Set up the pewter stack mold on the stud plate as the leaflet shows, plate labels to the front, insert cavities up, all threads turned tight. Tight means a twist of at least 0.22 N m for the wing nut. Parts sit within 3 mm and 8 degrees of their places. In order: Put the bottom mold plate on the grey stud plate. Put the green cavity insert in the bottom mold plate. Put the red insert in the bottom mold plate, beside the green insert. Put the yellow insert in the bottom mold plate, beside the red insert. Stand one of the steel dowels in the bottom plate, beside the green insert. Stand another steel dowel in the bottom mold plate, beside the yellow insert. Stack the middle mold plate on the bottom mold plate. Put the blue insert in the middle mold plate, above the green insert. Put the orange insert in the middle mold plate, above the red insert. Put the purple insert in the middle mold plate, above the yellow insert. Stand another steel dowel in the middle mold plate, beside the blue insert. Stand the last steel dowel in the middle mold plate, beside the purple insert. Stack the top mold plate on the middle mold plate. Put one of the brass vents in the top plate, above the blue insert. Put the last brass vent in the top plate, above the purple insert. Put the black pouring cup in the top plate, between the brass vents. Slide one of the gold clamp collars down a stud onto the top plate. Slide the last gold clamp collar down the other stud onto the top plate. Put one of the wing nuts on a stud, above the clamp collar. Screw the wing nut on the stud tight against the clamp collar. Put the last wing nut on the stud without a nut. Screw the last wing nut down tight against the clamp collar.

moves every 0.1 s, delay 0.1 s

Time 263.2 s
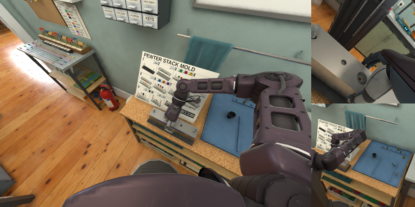C556 R519629305499600502450501413064t513501604i520578605m505578606r492533554l482533550e581559297

R499486499
R499477499
R499471499
R499471499
R499476499
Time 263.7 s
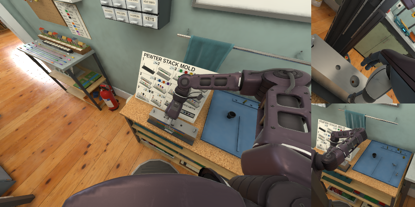C556 R519621305499600503450502414064t513501604i520578605m505578606r492533555l482533550e583555296

R499485500e501490499
hold
R499499499
hold
hold
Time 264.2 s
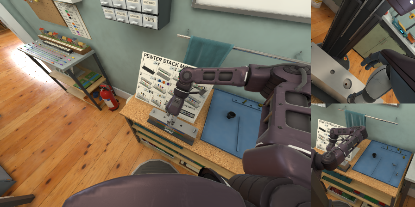C556 R519615305499600502450501413064t513501604i520578605m505578606r492533555l482533550e583551296

R499499500
Re501500499
hold
R500499499e502506498
Re502509498
R499499499e503511497
